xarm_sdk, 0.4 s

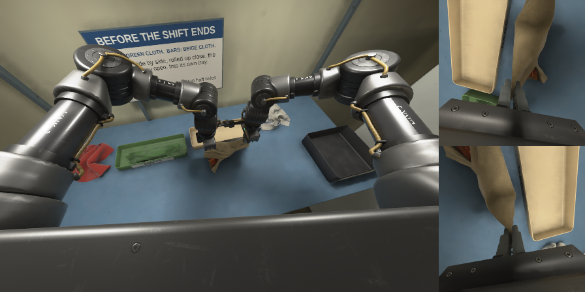R 521 -149 92, 13 3 -99, 97 19 13, 4. L 489 29 96, 13 3 -99, -97 -19 -13, 7. Base. Head -3 57. Camera 120 -4 670, 54 -3 -84, -5 -100 0
right.set_servo_cartesian([520.6, -148.9, 92.3, 172.5, 0.0, 101.2])
right.set_gripper_position(31)
left.set_servo_cartesian([489.2, 29.1, 96.2, -172.6, 0.1, -78.9])
left.set_gripper_position(56)
base.move(0.0, 0.0, 0.0)
head.move(-2.9, 57.4)

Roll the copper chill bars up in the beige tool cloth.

right.set_servo_cartesian([508.3, -151.3, 74.2, 174.1, 0.1, 101.2])
right.set_gripper_position(10)
left.set_servo_cartesian([485.4, 28.3, 87.0, -174.3, 0.1, -78.9])
left.set_gripper_position(61)
base.move(0.1, 0.0, 0.0)
